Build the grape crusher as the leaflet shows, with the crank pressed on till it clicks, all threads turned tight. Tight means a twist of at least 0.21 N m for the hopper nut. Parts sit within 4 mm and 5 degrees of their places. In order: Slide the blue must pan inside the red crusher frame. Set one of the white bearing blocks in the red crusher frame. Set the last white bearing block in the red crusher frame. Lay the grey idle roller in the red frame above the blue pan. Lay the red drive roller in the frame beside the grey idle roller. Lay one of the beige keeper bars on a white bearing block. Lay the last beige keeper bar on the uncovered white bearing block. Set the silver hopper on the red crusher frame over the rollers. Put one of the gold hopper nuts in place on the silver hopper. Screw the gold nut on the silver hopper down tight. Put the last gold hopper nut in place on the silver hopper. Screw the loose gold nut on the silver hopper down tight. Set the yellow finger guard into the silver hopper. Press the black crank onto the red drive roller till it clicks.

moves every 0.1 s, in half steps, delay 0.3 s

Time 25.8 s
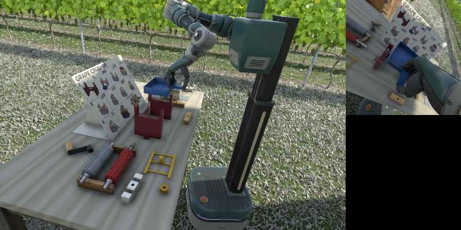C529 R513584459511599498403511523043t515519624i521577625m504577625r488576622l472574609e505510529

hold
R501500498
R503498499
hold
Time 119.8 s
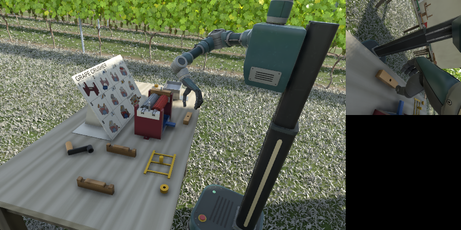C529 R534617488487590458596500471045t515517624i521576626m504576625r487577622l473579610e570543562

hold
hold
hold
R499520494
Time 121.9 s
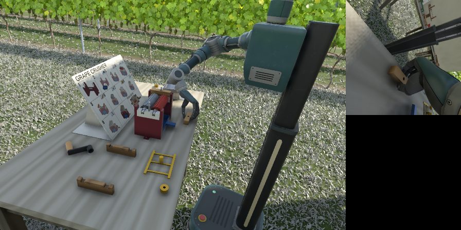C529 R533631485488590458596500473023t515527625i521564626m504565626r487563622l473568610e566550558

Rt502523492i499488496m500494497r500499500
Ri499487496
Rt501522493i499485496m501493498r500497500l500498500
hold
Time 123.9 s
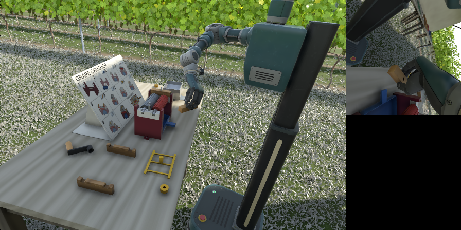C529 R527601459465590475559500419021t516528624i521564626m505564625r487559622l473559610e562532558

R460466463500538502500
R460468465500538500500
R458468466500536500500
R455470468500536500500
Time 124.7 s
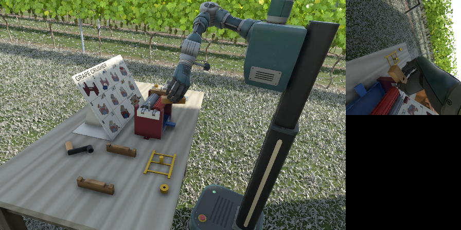C529 R508587445457590497509501400021t516528624i521564626m505564625r487559622l473559610e548510542

R427484493500526500500
R436496497500520500500
R451506498500514500500e485506477
R473516497t500522493i499485495m500494499
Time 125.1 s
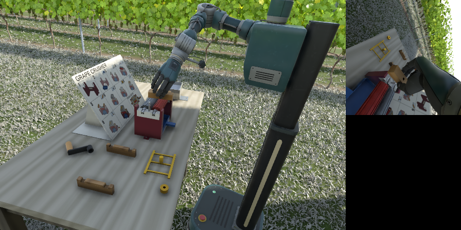C529 R493582443457590506486500401021t516528624i521564626m505564625r487559622l473559610e543512536

R491520498500502502500
R502516498
hold
hold
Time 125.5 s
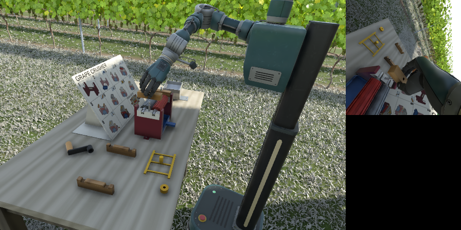C529 R485585443458590509479500402021t516528624i521564626m504564626r487559622l473559610e541514533

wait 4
R502500500500498502500
R503504504497492507500
R505508503498490509500
R504510501
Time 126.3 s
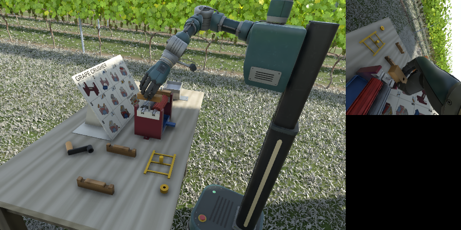C529 R485586443457590509479500402021t516528624i521564626m504564626r487559622l473559610e541515533

R502512498
R500512498
R502512498t499522493m500494497
R502512498
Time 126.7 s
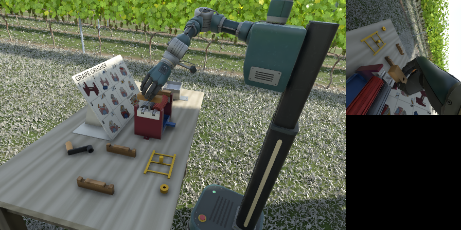C529 R486588443453588506484498401021t516528624i521564626m504564626r487559622l473559610e542517535

R502512498
R502510498
R502510500
R502512500
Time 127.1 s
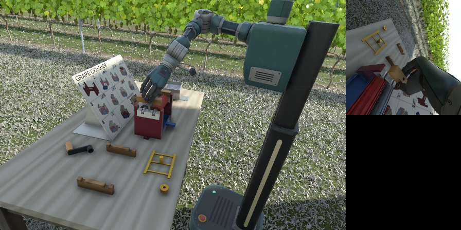C529 R486590443453588506484498401021t515528624i520564626m504564626r487559622l473559610e541520535

R502512498
R502512498
R502512498
R502512498
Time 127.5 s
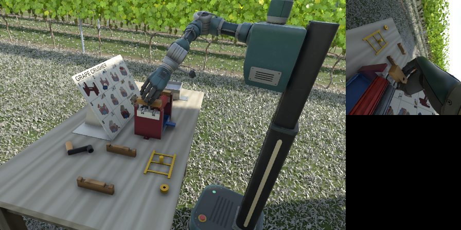C529 R486593443453588506484498401021t515528624i520564626m504564626r487559622l473559610e541522535

R502512498
R502512498
R502512498
R502510498
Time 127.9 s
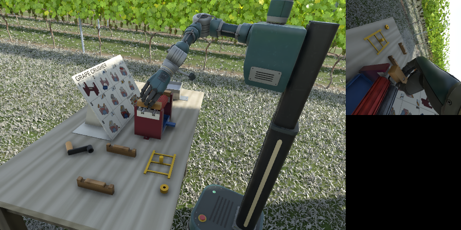C529 R486595443453588506484498401021t515528624i520563626m504564626r487559622l473559610e541524535

R502510498
R502512498
R502510498
hold
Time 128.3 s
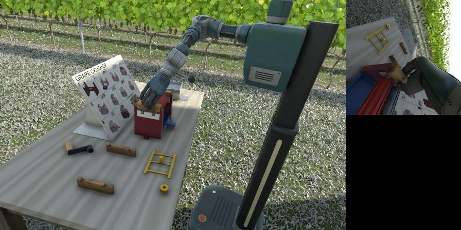C529 R486598443453588506484498401021t515528624i520563626m504564626r487559622l473559610e541526535

hold
hold
Rt500511497i500492498m500497499r500498499
R502500498t499500500i500499500m500499500r500499500
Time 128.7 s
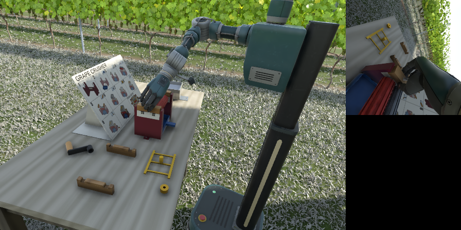C529 R486599443453588506484498401021t515528624i520563626m504564626r487559622l473559610e541527535

Rt500499500i500501500m500501500r500501500l500501500
Rt500499500i500502500m500502500r500502500l500502500
R502498500t500499500i500502500m500503500r500503500l500503500
R502492500t500498500i500503500m500503500r500504500l500504500
R508470498t500493499i500509499m500508499r500510500l500511500
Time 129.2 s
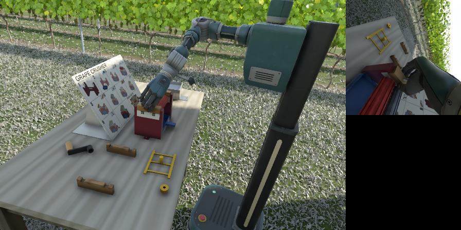C529 R486599443453588506484498401025t515526624i521565626m504565626r487560622l473560610e541527535

R514448499t500493500i500509499m500508499r501510499l500511500
R520434518503500495500r500511499l500510500e515424511
R525434540508500490500t500499500i500502500m500502500r500506500l500507499
R524454569514502487500
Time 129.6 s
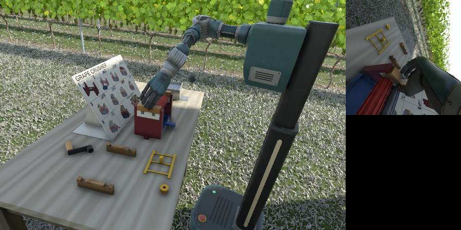C529 R487593443453588506484498401038t515520624i521573626m504573625r487569622l473571610e542523536

R524480589517504484500
R523492600517506482500
R524496599517506482500
R524498597519504482500
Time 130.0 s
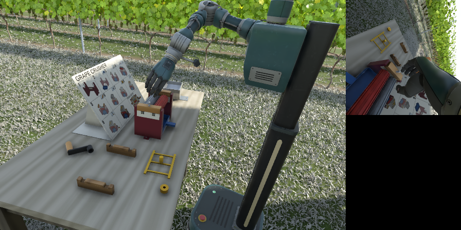C529 R492584457461591515483508402041t515519624i521575626m504575625r487575622l473577609e548507542

R522498598518504480500e540488535
R522498598518504480500e539490533
R522500598519506482500e537498531
R522506598519506482500e534500528
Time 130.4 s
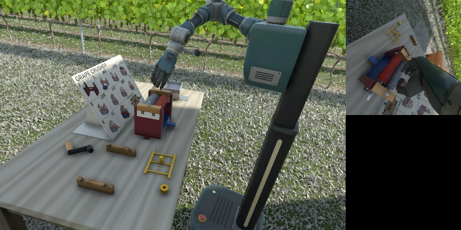C529 R497583480474593527481523404041t515519624i521575626m504575625r487575622l473578609e558503551

R522514596516504480500e529502523
R521528592516504480500
R520544586515504483500
R518558580515504485500
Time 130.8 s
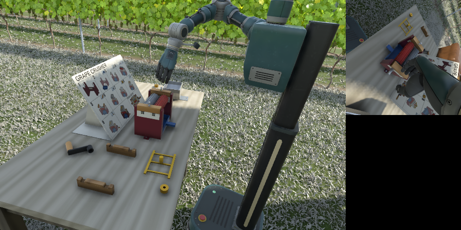C529 R502585502487591539482537409041t515519624i521575626m504575625r487575622l473578609e566503557

R517564574513504485500e502526510
R516562566512504487500e497524505
R512556557510504490500
R512548547508502490500
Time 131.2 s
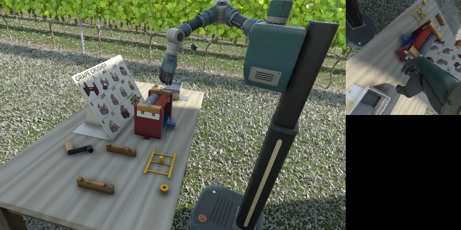C529 R506596520500587549485548414041t515519624i521575626m504575625r487575622l473578609e568508560

R510538539507502493500
R508528529507502494500
R506518517505500497500
R504510507e501516504
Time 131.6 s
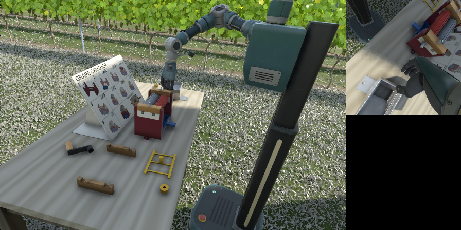C529 R509606531507584553487554417041t515519624i521575626m504575625r487575622l473578609e568513561

hold
hold
hold
hold
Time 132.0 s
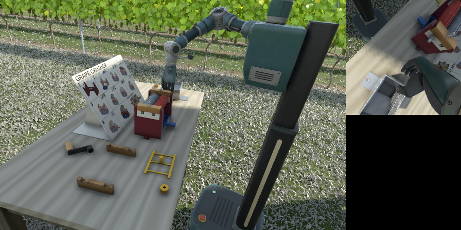C529 R510609534508583555488556418041t515519624i521575626m504575625r487575622l473578609e568515562

hold
R503518505
R505540515
R507552523500498500500
R504548522
R504538518e503538505
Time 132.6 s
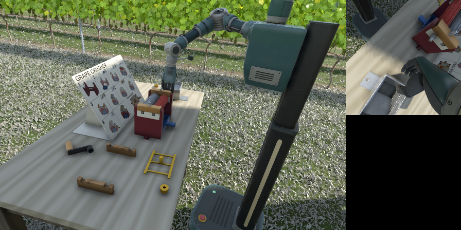C529 R510613536508583555488556418041t515519624i521575626m504575625r487575622l473578609e568518562

R502526512e507534507
R503514505e509522506
hold
hold
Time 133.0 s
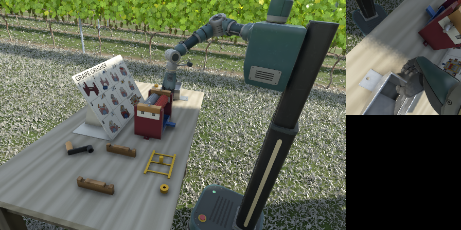C529 R510622540508583555488556418041t515519624i521575626m504575625r487575622l473578609e569525563

hold
hold
hold
Rt500505500i500495500m500495500r500495500l500494500
hold
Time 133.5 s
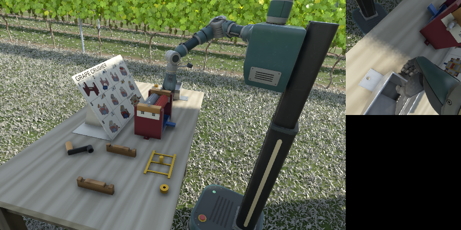C529 R511622541508583555488556418041t515519624i521575626m504575625r487575622l473578609e570526564

Rt500505500i500494500m500495500r500494500l500494500
Rt500504500i500494500m500495500r500494500l500495500
Ri500494500m500495500r500494500l500495500
Rt500503500i500494500m500495500r500494500l500495500
Rt500503500i500494500m500495500r500494500l500495500
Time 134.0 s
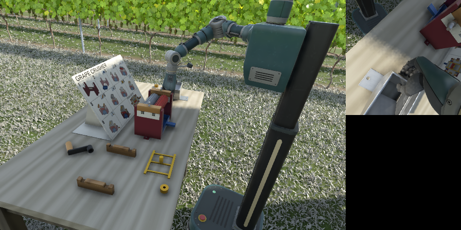C529 R511622541508583555488556418029t515525624i521568626m504569625r487568622l473570609e569526564

Rt500504500i500494500m500495500r500494500l500496500
Rt500504500i500494500m500495500r500494500l500496500
Rt500504500i500494500m500495500r500494500l500496500
Rt500504500i500494500m500495500r500494500l500496500
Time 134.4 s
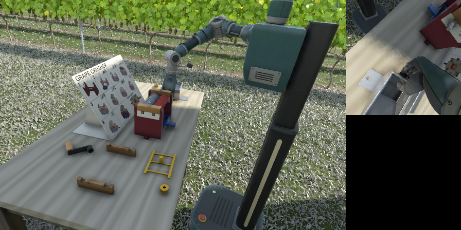C529 R511622541508583555488556418018t515528624i521560626m504562625r487560622l473564609e569526564

Rt500504500i500493499m500495500r500494500l500496500
Rt500504500i500497499m500495500r500499499l500496500
Rt500504500i500499499m500495500l500496500
Rt500504499i500496499m500499500r500498499l500493500
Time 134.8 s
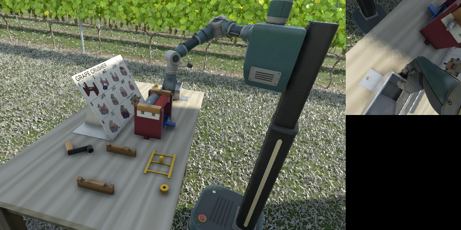C529 R511622541508583555488556418007t515533624i521554626m504556625r487554622l473559609e569526564

Rt501514495i499489497m500497498r501498499l500493500
Rt503524490i499484494m501494496r501497499
Rt503525489i499483492m501493495r501496498
Ri498482492m501492496
